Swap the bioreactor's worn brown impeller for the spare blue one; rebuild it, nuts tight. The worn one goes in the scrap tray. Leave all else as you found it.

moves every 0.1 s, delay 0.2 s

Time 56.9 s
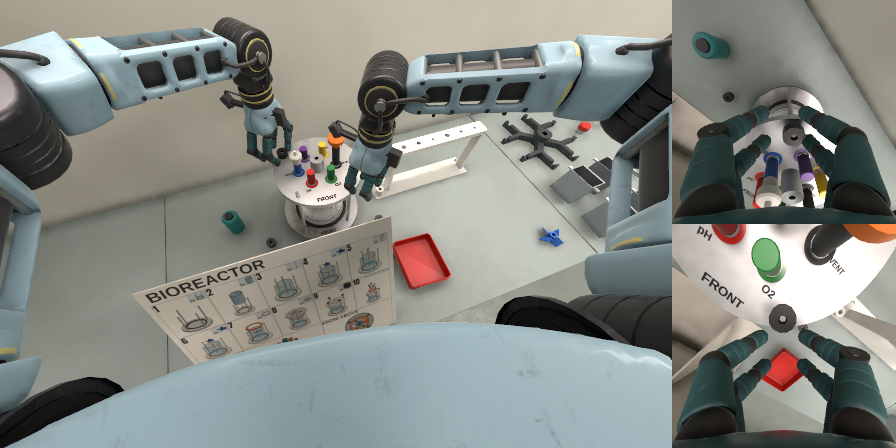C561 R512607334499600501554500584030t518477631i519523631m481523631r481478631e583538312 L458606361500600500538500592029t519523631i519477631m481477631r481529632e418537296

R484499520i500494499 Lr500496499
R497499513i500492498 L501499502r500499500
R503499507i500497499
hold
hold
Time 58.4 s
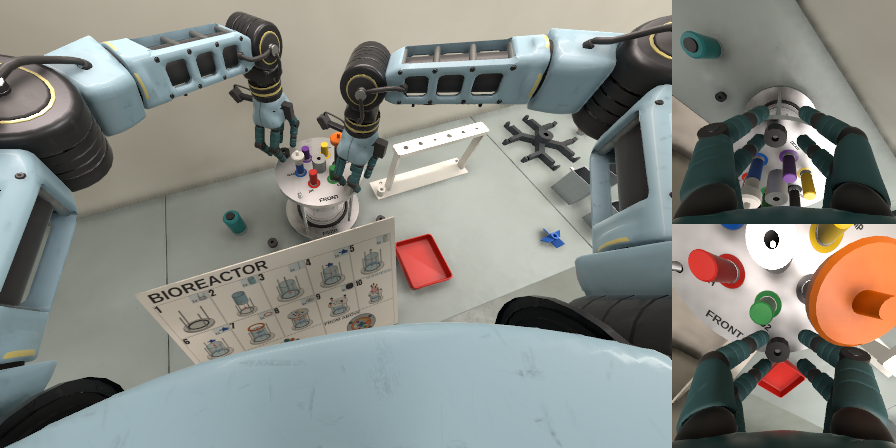C561 R511606340499600500553500584034t519473631i519523631m481523631r481478631e583538312 L466606362500600500539500592029t519523631i519477631m481475632r481523631e426538297

R478500481t500505500 L471499519m500501500
R463500503t500502500 L487501531
R472499524 L515501520r500493498
R494499532t500499500e487499505 L534500501r500498499
R521499516t500499500i500492499e512500495 L528499478
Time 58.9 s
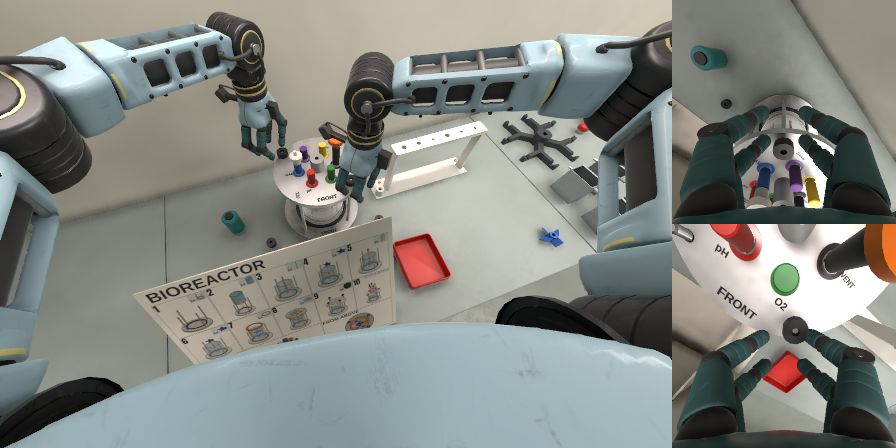C561 R507607336500600500554500584035t518478631i519529632m481523631r481478631e579538314 L459606366500600499538501592029t519523631i519477631m481477631r481524631e426540298

R537499494i500498500e531497486 L513498465m500506499
R528499474e527499488 L485498475m500509498e467486490
R506500466 L466499494m500503499
R478500481t500505499 L471499519
R462500504t500502500 L487501531r500494499
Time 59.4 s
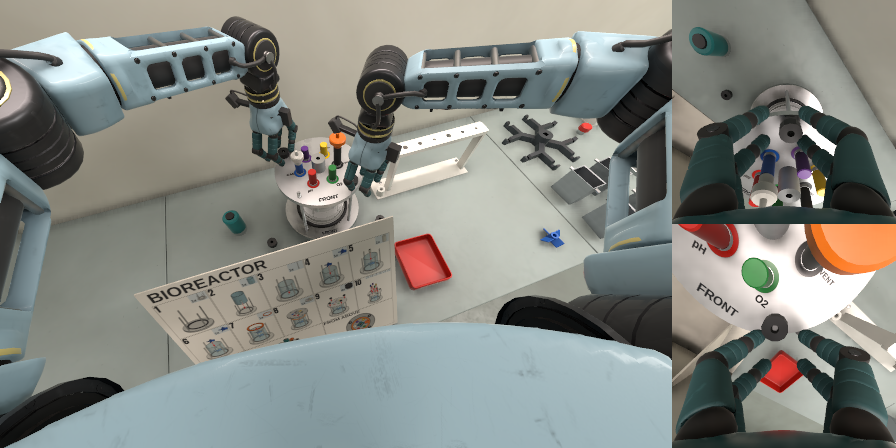C561 R514606335499600501554500584031t519475631i519523631m481523631r481478631e585538311 L461606360500600500539500592029t519523631i519477631m481477631r481528632e420536296

R472499524 L514501521r500493499
R494499531i500494499 L534500501r500498500
R522499515i500493499 L528499478
R538499493i500497499 L513498464
R528499474i500499500 L485498475m500509499
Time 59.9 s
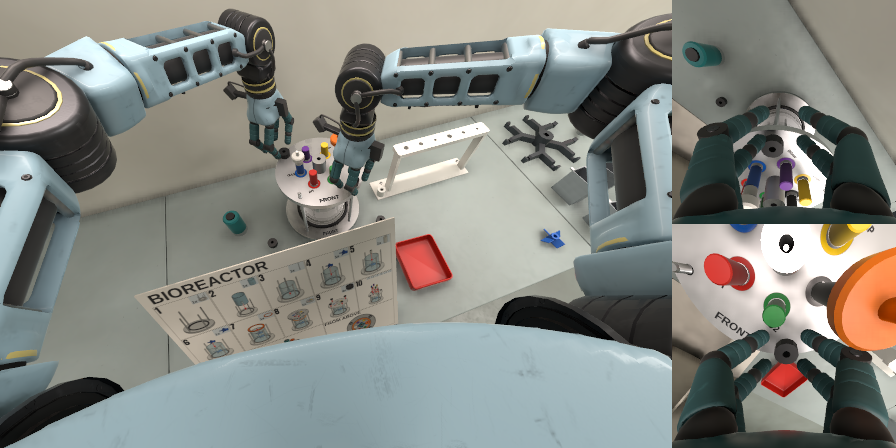C561 R509606340500600500554500584030t519477631i519524631m481523631r481478631e581538313 L465607364500600499539501592029t519523631i519477631m481470632r481523631e430539298

R505500466 L466499494m500503500
R477500482e483496507 L471500519
R462500504 L487501532r500494499
R472499524 L514501521r500493499
R494499531 L534500500r500498499
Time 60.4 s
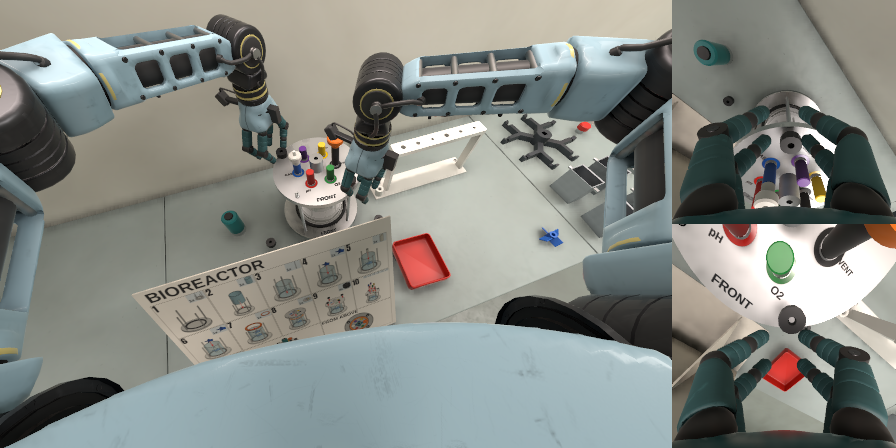C561 R509606334500600500554500584036t519477631i519529632m481523631r481478631e581538313 L457606364500600500538500592029t519523631i519477631m481477631r481525632e422539297

R522499515i500493498 L528498477
R538498494i500498499 L513498464m500506499
R528499474 L485498476m500508498
R505500466 L465499495m500503499
R477500482 L471500519m500501500
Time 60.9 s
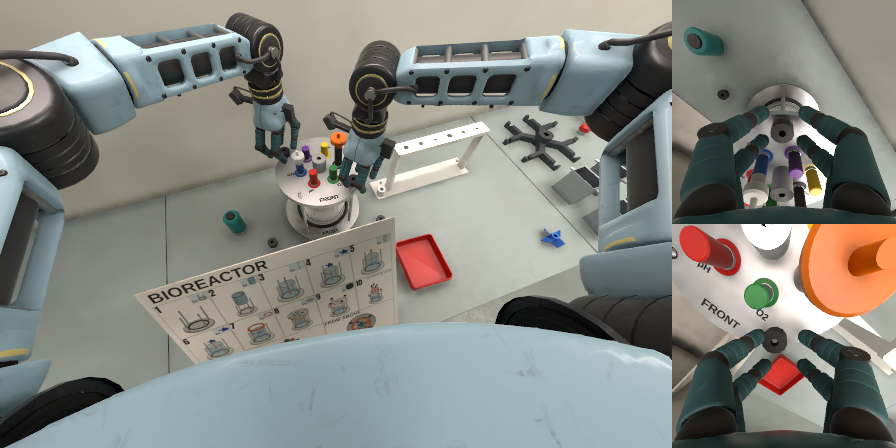C561 R514606338499600500554500584033t519474632i519523631m481523631r481478631e585538311 L464606360500600500538500592029t519523631i519477631m481476631r481523631e422537297

R462500504 L487502531
R473500524e471499512 L515501521r500495500
R495500531 L534500502r500498500
R523499515i500494499 L523498488
R537498495 L505498483
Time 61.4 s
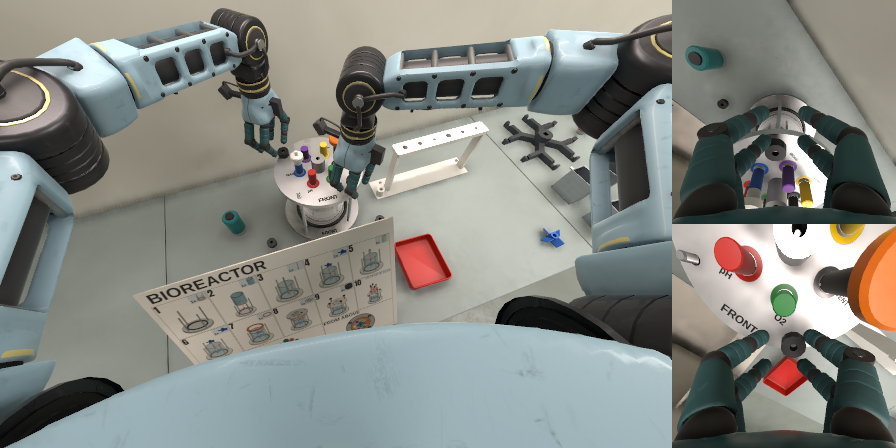C561 R507606339500600500554500584032t519477631i519525631m481523631r481478631e579538313 L462606366500600499538501592029t519523631i519477631m481472632r481523631e429540297

R523499486i500499500 L492499489m500510498
R500500488 Lm500507498
R487501494t500505499 Lm500502499
Rt500503499
Lm500499501
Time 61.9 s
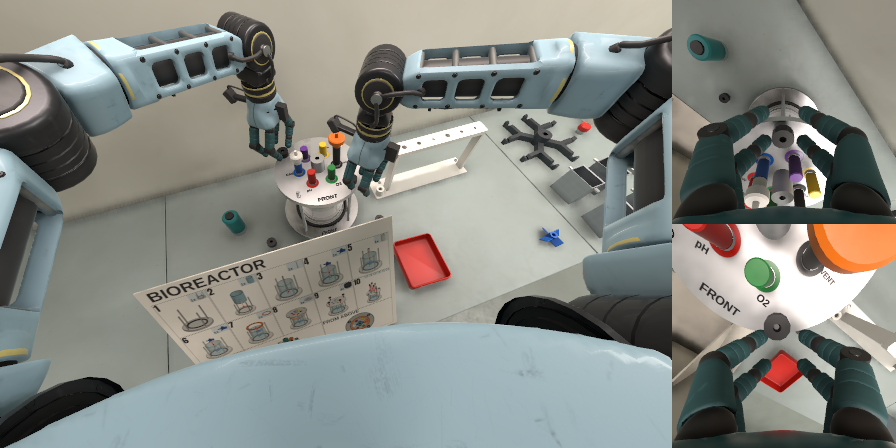C561 R512606338499600500554500584030t519477631i519523631m481523631r481478631e583538312 L462606363500600500538500592029t519523631i519477631m481478631r481523631e423538297

Rt499500500
Rt500499500
hold
hold
hold
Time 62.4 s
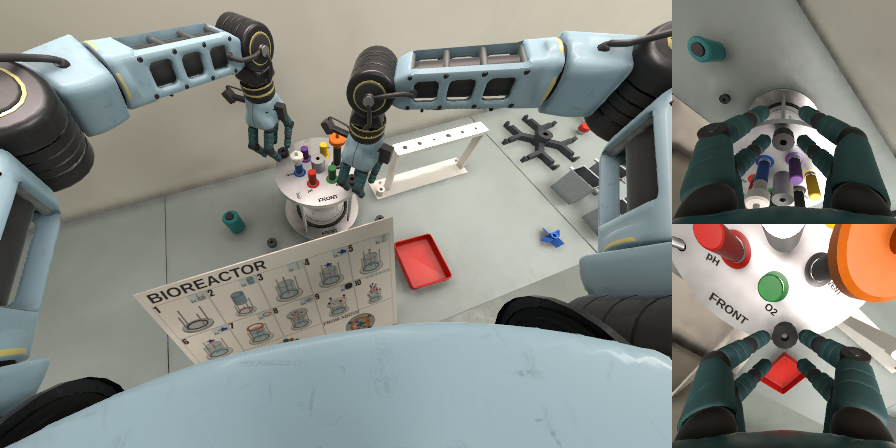C561 R510606337500600500554500584030t518477631i519523631m481523631r481478631e582538312 L462606363500600500538500592029t519523631i519477631m481477631r481523631e423538297

hold
Rt500504500i500495500m500495500r500505500
R500499498
Rt500504500r500505500
Rt500499500i500501500m500495500r500505500
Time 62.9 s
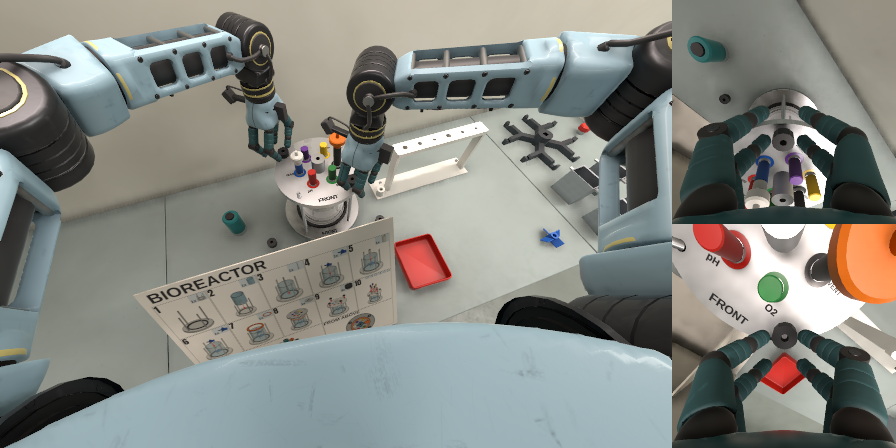C561 R510606337500600500554500584025t519480631i519521631m481520631r481480631e582538312 L462606363500600500538500592029t519523631i519477631m481477631r481523631e424538297

Rt500502499i500495498m500497499r500504498
Rt500506498i500489496m500492497r500509496
Rt500511497i500483494m500487495r500514494
Rt500510497i500483494m500488495
Rt500510497m500491497r500509497 Lm500508500r500492500
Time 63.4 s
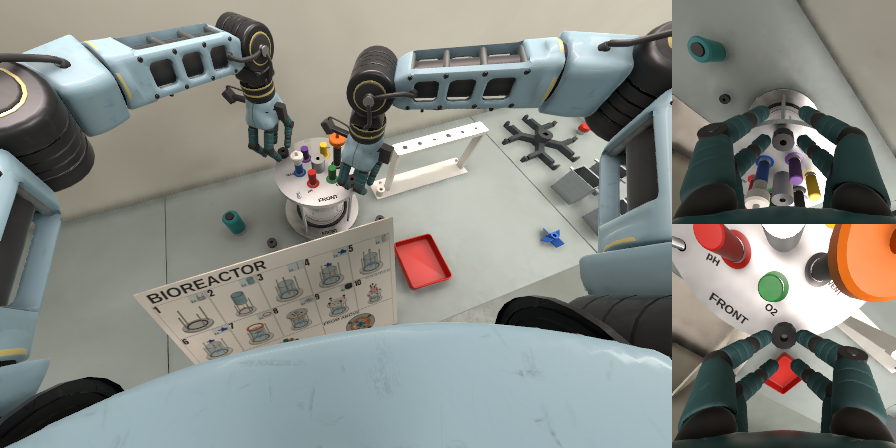C561 R511606337500600500554500584022t519481630i519519630m481511629r481490628e582538312 L462606363500600500538500592029t519523631i519477631m481477631r481523631e424538297

Rt500510497i500483494m500495498 Lm500523493r500478494
Lm500525490r500476490
Lm500524490r500476489
Lm500524489r500476489
hold
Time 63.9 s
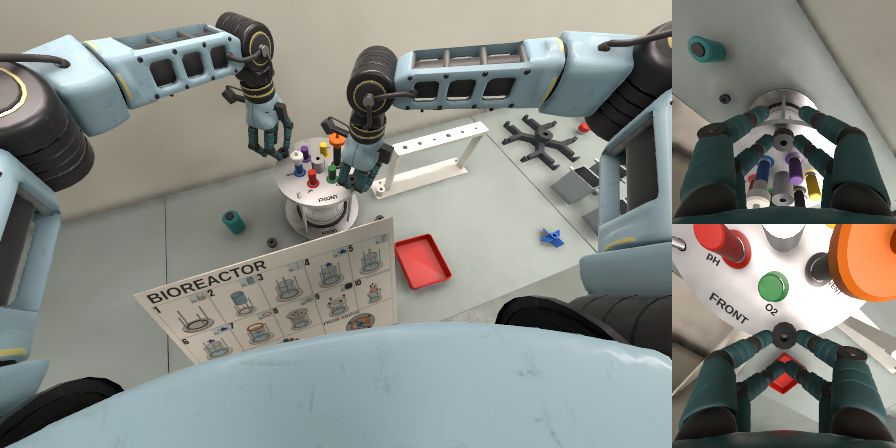C561 R511606337500600500554500584021t519482630i519519630m481507627r481495627e582538312 L462606363500600500538500592029t519523631i519477631m481481631r481518631e424538297

Lr500477490
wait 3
R500497499 L499497498
R500495499 L499495498
hold
R499496499
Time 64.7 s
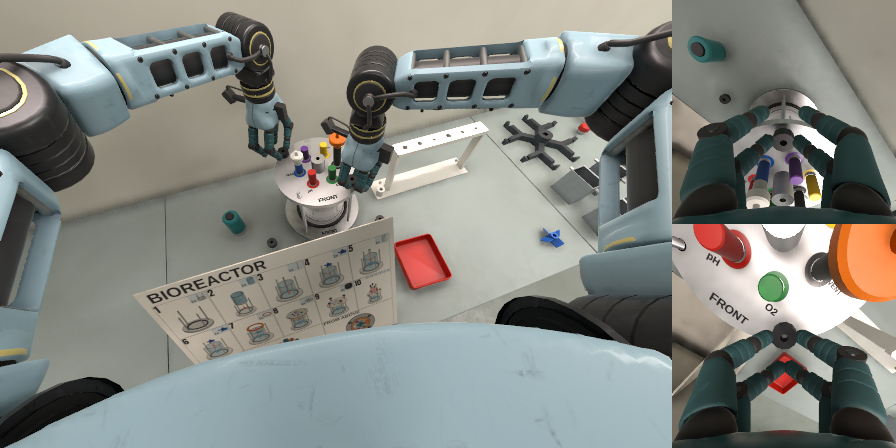C561 R511606337500600500554500584021t519482630i519519630m481507627r481495627e582538312 L462606363500600500538500592029t519523631i519477631m481481631r481518631e423538297

L500498498
hold
hold
hold
R500492498 L500493499e505495500
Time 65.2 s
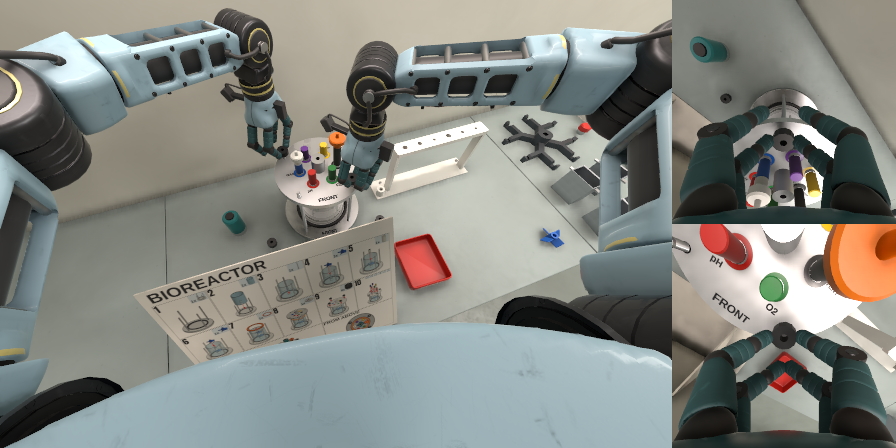C561 R510605337500600500554500584021t519482630i519519630m481507627r481495627e582538312 L462605363500600500538500592029t519523631i519477631m481481631r481518631e423538297

R501486498 L499487499
R506483500500499500500 L497481498
R514486502500498500500 L492482496
R530501506500496500500 L477496493
R545519510500494500500 L463513489
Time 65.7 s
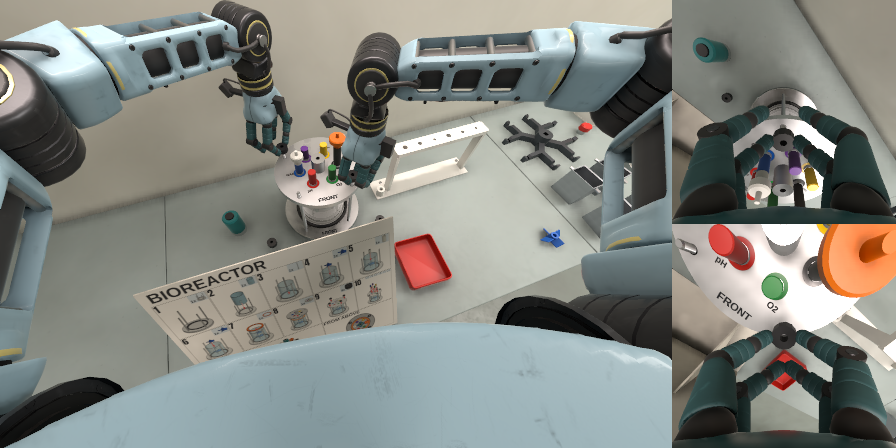C561 R511601337500600500553500585021t519482630i519519630m481507627r481495627e584536311 L461601363500600500538500592029t519523631i519477631m481481631r481518631e423534296

R558533514500493499500e538516480 L453531487
R564540515500492499500e538516477 L451543486
R565543515500491499500 L457554487
R564547514500491499500 L467562490
R557554512501492500500 L479568492
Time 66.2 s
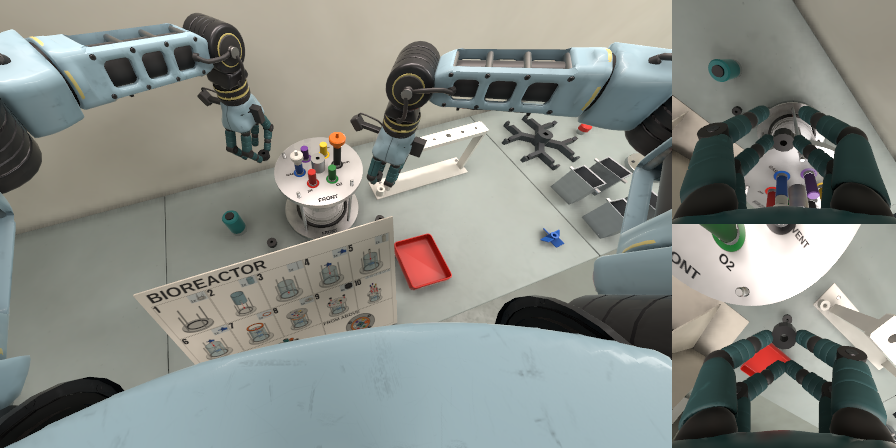C561 R530610342499600500546500589021t519482630i519519630m481507627r481495627e597541304 L447609359500600500538500592029t519523631i519477631m481481631r481518631e410537292

R548562510 L488571495
R533570506501497499500 L494572497
R519573503 L497569498
R508566501e487521511 L499558498
R502553499501499500500 L500544498
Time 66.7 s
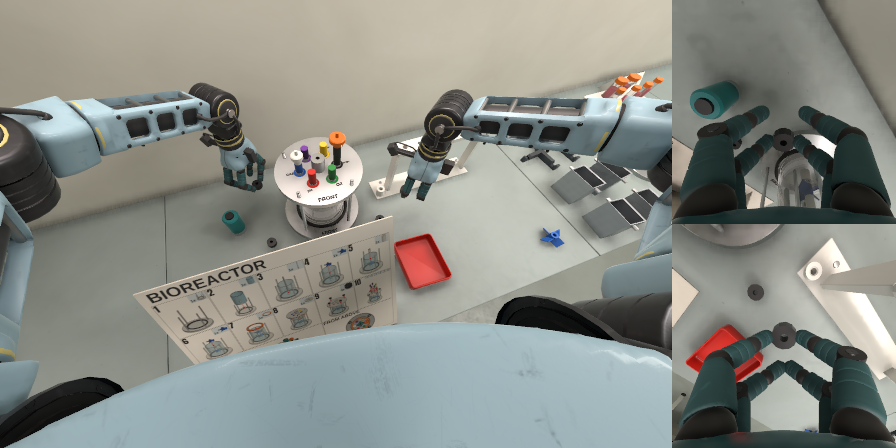C561 R549633347500600500539500592021t519482630i519519630m481507627r481495627e602551300 L439636357500600499538501592029t519523631i519477631m481481631r481518631e411552294

R500538498 L500530498
R499525498 L500521498
R499514499 L500512498
hold
hold
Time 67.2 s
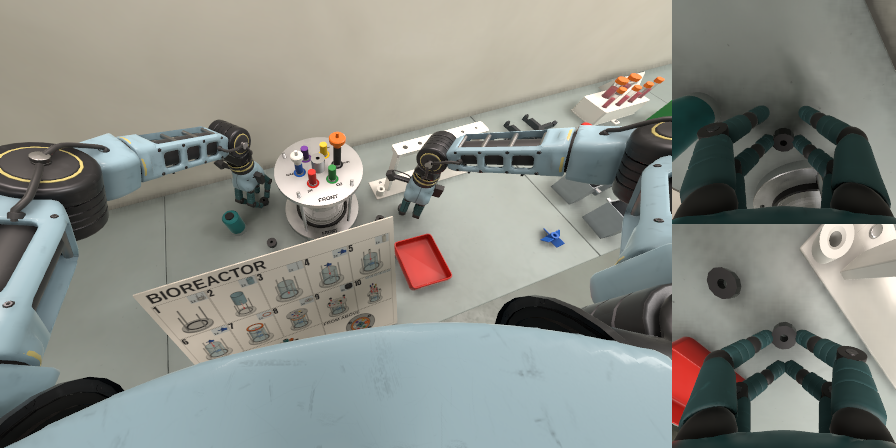C561 R551651347500600500538500593021t519482630i519519630m481507627r481495627e599556302 L440651357500600499538501592029t519523631i519477631m481481631r481518631e415560294

hold
hold
Rt500508497i500488496m500496498r500503498 Lm500518493r500482493
R500499499500501500500t500503499i500496499m500499499r500501499 Lm500506498r500494498
Rt500499500i500501500m500501500r500499500 Lt500501500i500499500m500499500r500501500
